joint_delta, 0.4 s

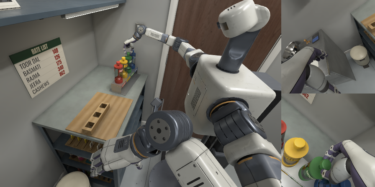R joints 67 84 -55 68 92 -63 -14, 526 -666 1128, 1 0 -100, 100 -8 1, 22, tips 15 26 124, 24 64 125, 7 64 125, -10 43 56, -22 42 51. L joints 121 88 -97 140 -100 82 -127, 400 311 1185, 0 0 -100, -100 0 0, 96, tips 15 12 123, 21 -106 124, 4 -106 125, -13 -107 122, -28 -104 102. Torso joints 780. Base. Camera 350 499 1589, 2 -79 -61, -99 -9 7

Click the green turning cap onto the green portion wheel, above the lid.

R497502499503501505501485t504530489i498484495m499485493r500500500l500500500 L499501500500499499500500 B500500500
